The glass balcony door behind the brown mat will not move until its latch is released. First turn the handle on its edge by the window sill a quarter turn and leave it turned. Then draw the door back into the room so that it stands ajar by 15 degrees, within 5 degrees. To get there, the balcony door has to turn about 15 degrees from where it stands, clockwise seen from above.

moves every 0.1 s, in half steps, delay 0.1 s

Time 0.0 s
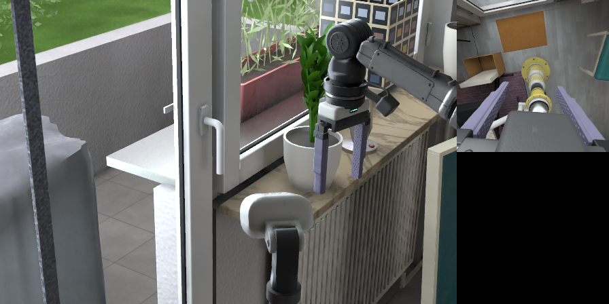C524 R547647534500600500577500564080e599615493

hold
R499504514502500502500
R497510534506498506500
R494518558512496512500
R489524578515496517500
R486530594517496519500
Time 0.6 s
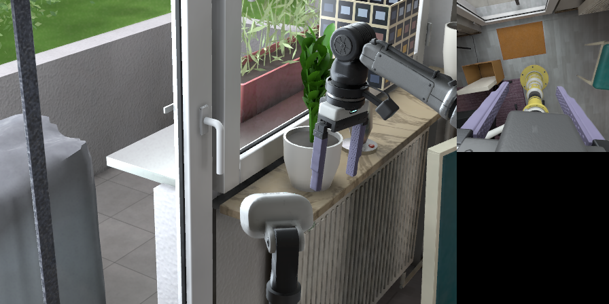C524 R545652548489599509575502566080e599615494

R486532604521494521500
R486532608523494521500
R482532607521494523500
R480534607521494523500
R480532607523496523500
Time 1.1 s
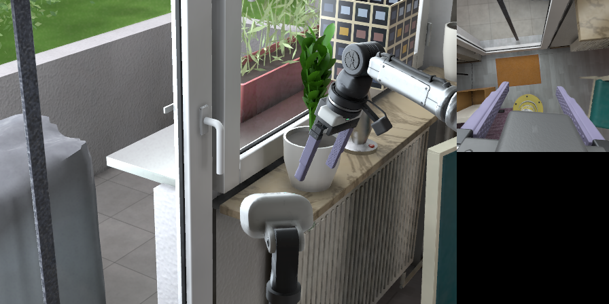C524 R540660575470592524571504571080e599616500

R478534607521496521500
R474534607521494521500
R472532605523494523500
R470532603523494523500
R468532603521494523500
